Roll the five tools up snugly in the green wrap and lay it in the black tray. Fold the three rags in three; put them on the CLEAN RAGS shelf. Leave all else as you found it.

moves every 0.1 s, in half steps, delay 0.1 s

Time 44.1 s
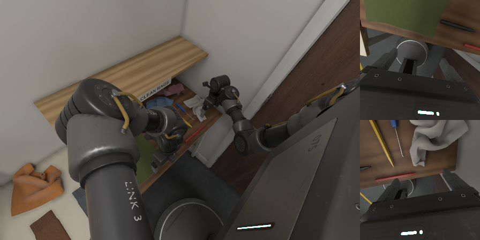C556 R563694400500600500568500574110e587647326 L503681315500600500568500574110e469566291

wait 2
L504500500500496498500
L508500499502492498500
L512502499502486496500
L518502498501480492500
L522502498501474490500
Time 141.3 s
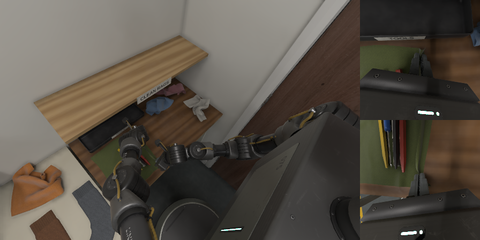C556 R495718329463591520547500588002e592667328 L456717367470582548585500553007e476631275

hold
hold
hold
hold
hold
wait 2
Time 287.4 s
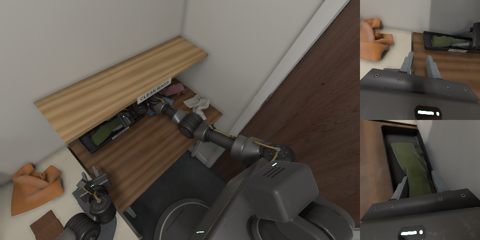C556 R427711375425562479442454568058e533673357 L422696306445543572580500560034e415646204

R520466498507500505500
R524464496507500507500
R526466495505500510500
R530470499505502512500
R534474500507504513500
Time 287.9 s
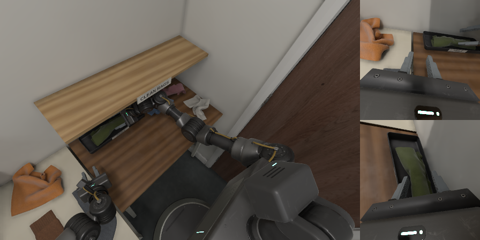C556 R432704374422559482445448565058e538681357 L422696306446543572580500560034e415646204

R538480502507504513500
R538482502507504513500
R534486502507504513500
R528488501505504512500
R520492502505502510500
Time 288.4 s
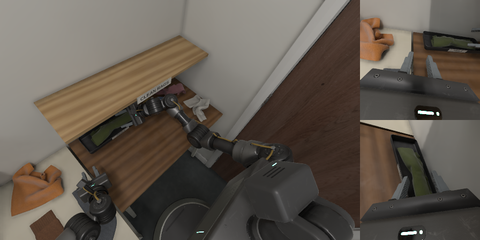C556 R441698374415551489454438563058e547692354 L422696306446543572580500560034e415646204

R514494501503502506500
R508496501
hold
hold
hold
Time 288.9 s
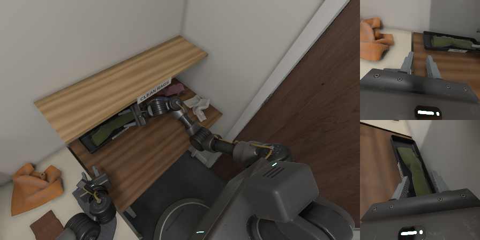C556 R444697375413548491458435563058e550696353 L422696306445543572580500560034e415646204

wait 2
Re499498494 Le502502500
R500502500
R500502498e505494491 L500500500e502502502
Re507492493 L500502500e504500502
Re509486493 Le504500504
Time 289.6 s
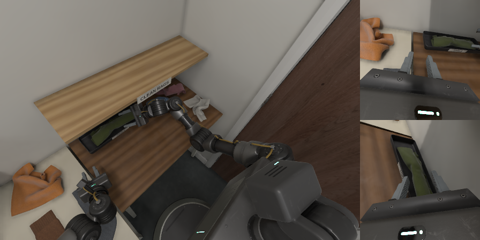C556 R444697374412548491458434563058e551695352 L422696306445543572580500561034e416646204

Re509486493 Le504500504
Re509484491 Le505498506
Re509484491 Le507496507
Re509480491 Le507494507
Re511478489 Le507492509
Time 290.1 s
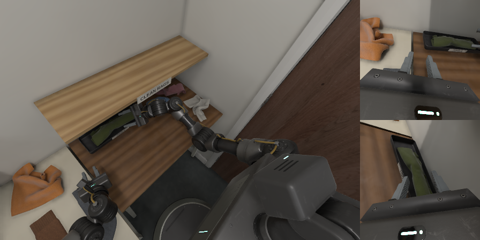C556 R444697374413548491458435563058e553690350 L422697306446543572580500560034e417645205

Re511474489 Le509490509
Re511472489 Le509488511
Re511470491 Le509488509
Re511470491 Le509486509
Re509468491 Le511486509
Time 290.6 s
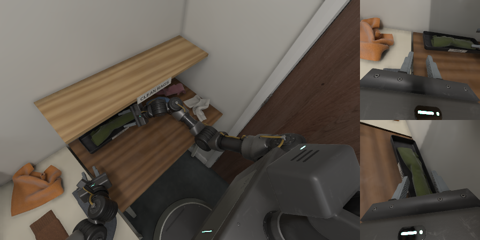C556 R444697374412548491458435563058e554685348 L422697306445543572580500560034e419643207

Re509466491 Le511486509
R500500500e507464491 Le511484509
Re507464493 Le511482509
Re505464493 Le511482509
Re505464493 Le511482509
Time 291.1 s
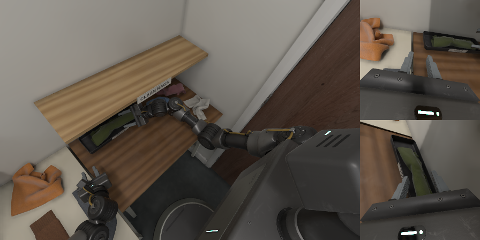C556 R444697374413548491458435563058e556676346 L422697307445543572580500560034e421639209

Re503462494 Le511482509
Re502460496 Le513482509
Re502460496 Le513482509
Re500460496 Le513482509
Re500458498 Le513482509
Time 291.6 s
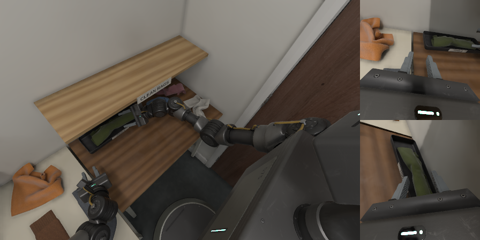C556 R444697374412548491458434563058e557666345 L422697306445543572580500560034e424634212

Re498456498 Le513480509
Re496454498 Le513480509
Re494452501 Le515480509
Re492450501 Le515482509
Re490450503 Le515480509
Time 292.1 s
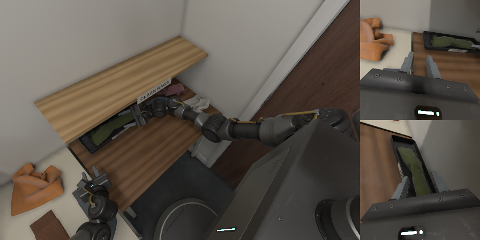C556 R444697374412547491458434563058e555652345 L422697307445543572580500561034e428629214

Re486448503 Le515480509
Re484444506 Le517480508
Re483444508 Le517482508
Re483450508 L502498500e513484507
Re483456506 Le511488505
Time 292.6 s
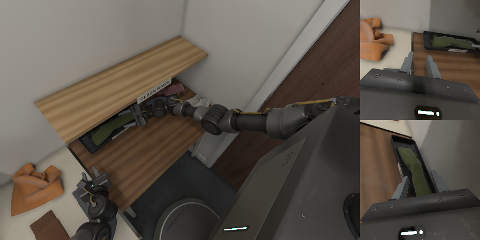C556 R444697374412547491458434563058e551639347 L422697307445543572580500560034e432624216

R500498500e483460506 Le508490503
Re483462508 Le508490503
Re483466508 L500498500
R500498500e484472506 L500498500
Re488482503
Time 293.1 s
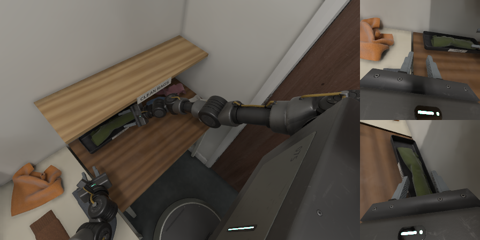C556 R444697374412548491458434563058e547631349 L422697306445543572580500560034e434623217

hold
hold
hold
R514500503496504500500
R531500509490510501496
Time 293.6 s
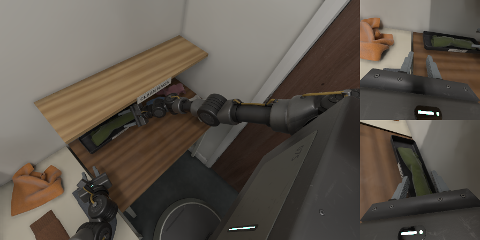C556 R444697374412547491458435563058e546629349 L422696306446543572580500560034e434622217

R554500515482518500500
R564496518478524500494
R574498520476526498500
R576498520474526501500
R574498520474526501500
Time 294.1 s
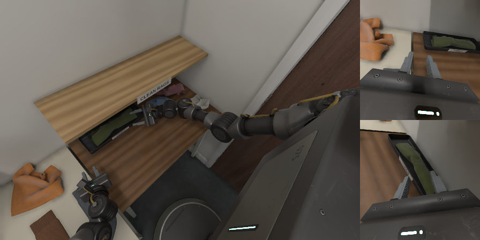C556 R461697379412547499472449581052e566647339 L422696306445543572580500560034e434622217

R573500521474528501495
R573498521474528501500
R572500519474526499500
R571500523476526498500
R565500527478528498496
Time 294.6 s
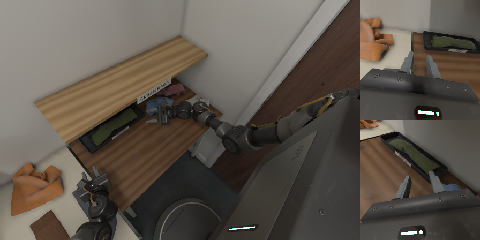C556 R478697383413549508491467594047e577653331 L422696306445543572580500560034e434622217

R562502532479530496500
R558504536481530494500
R554504539485532491500
R552504541485532489496
R551504543485532489500
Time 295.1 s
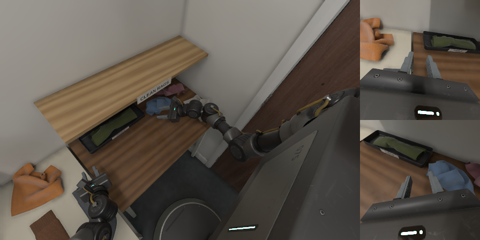C556 R493697392420555522515483597039e585656325 L422696306445543572580500560034e434622217

R549504543487532489500e499502486
R549504543487532489500e497502486
R549504543487532489497e495500490
R549504543487532489500
R549504543487532489500
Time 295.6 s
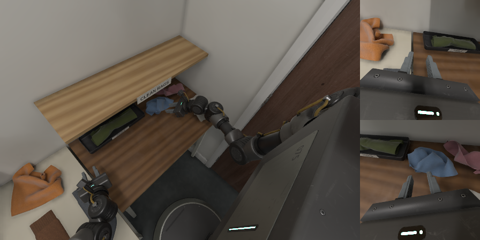C556 R505698403433565535541492591036e585657322 L422696306445543572580500560034e434622217

R549504543485532491500
R551504545485532491496
R551504545487532489500
R551506545487532487500
R553512549487532487500
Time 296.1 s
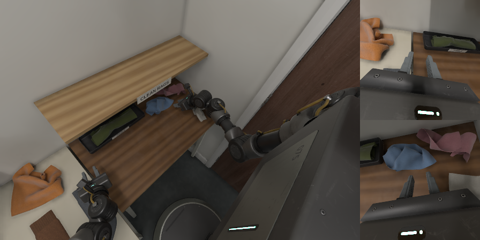C556 R519700415452576543566499575032e584656325 L422696306445543572580500560034e434622217

R556520557487532489500
R555532563489528491500
R553542565491522493500
R544546560494516497500
R537542548498510498500
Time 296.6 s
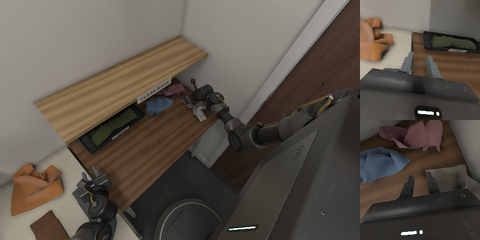C556 R531707429466583545580500560032e584653334 L422696306445543572580500560034e434622217

R526530534500506498500
R516518522500504498500
R509510513
hold
hold
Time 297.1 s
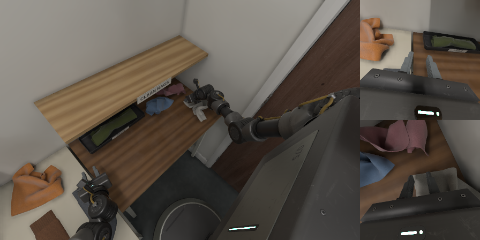C556 R536713436469583546582500557032e585650342 L422696306445543572580500560034e434622217

hold
R500504498
R500510500
R500514502
R500514502
R500514502
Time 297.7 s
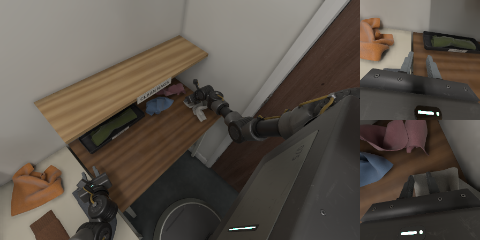C556 R536715436469583545582500557032e584650342 L422696306445543572580500560034e434622217

R500512502
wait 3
R500502500
R500504500
hold
hold
R500506500498500500496
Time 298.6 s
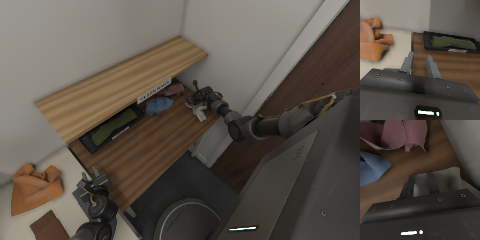C556 R536717436469583546582500557032e584649343 L422696306445543572580500560034e434622217

hold
hold
R500506498500500500497
hold
hold
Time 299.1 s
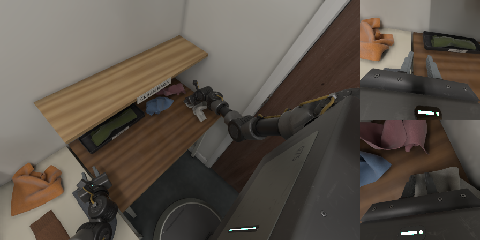C556 R536717436469583546582500557025e584649343 L422696306445543572580500560034e434622217

R502506500498500498497
hold
R500506500500500500497
hold
R500506498500500500497
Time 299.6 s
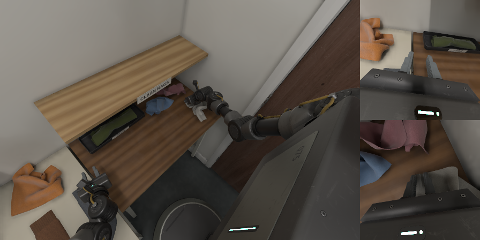C556 R536717436469583546582500557020e584649343 L422696306445543572580500560034e434622217

hold
R500506500498500498497
hold
R502508500498500500493
R502506500500500500493
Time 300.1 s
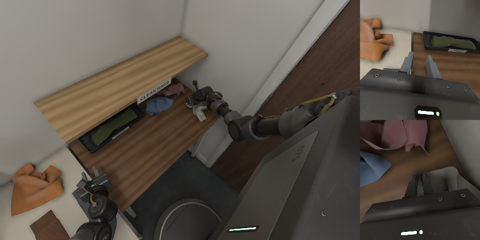C556 R536717436469583546582500557015e584649344 L422696306445543572580500560034e434622217

R502506500500500500495
hold
hold
hold
R500508498
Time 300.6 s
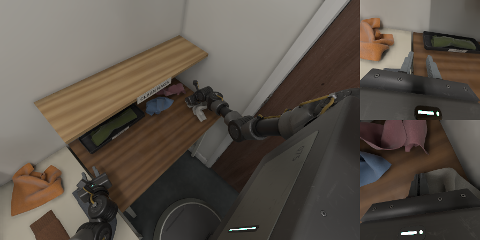C556 R536717436469583546582500557002e584649343 L422696306445543572580500560034e434622217

hold
R500506498
R500506498498500498500
hold
R500508498
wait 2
R501490494502500504500 L504498502500504500500
R501472488507498507500 L510496503500508500503
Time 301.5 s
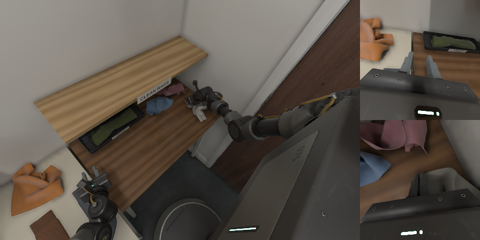C556 R536717436469583546583500556002e584649343 L422696306446543572580500560034e434622217

R500444484513494511500 L517492504502512500500
R502426480520492514500 L522490504502516502504e497500488
R504416476522492516500 L524488504502516502500e498500482
R501416474522492518500 L525490505502518502500e498500482
R497418472520490518500 L525490507504518502500
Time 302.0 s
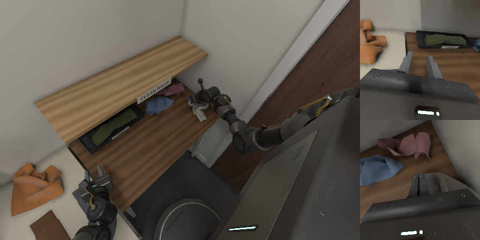C556 R537701431458573555580500560002e589655332 L427694307454542578586500551038e433622215

R493420471520488518500 L525490507502518500503
R486420465518486518500 L525490505502518500500
R484422459518486520500 L525490505502518502500
R479424456516486520500 L527490505502518502500
R479424456516484520500 L525488507502518502500
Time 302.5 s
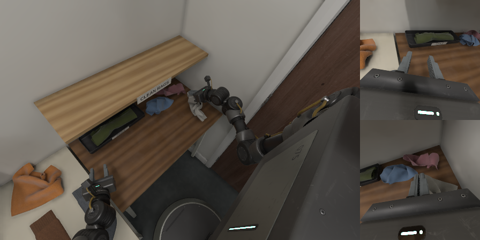C556 R534680421441554560572502569002e594658319 L434691309468540586594500535041e432619213

R477426456516484518500 L525492507502518500500e497498490
R477426456518484520500 L527494507502518500504e499500488
R477426454518482520500 L527492507504518500500
R477424454516482520500 L527490509504518500500
R477426452516482518500 L527492509502518500500
